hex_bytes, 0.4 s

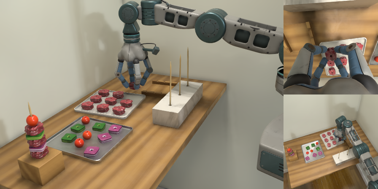R -49 427 1090, 0 100 0, -97 0 -26, 39, tips 0 -28 158, 28 0 157, 0 30 157, -28 0 157. Base. Camera 507, -2 40 92, 100 5 0

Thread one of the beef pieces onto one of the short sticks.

A8A723440801810911D96800800800800800800800800800800800800800800800
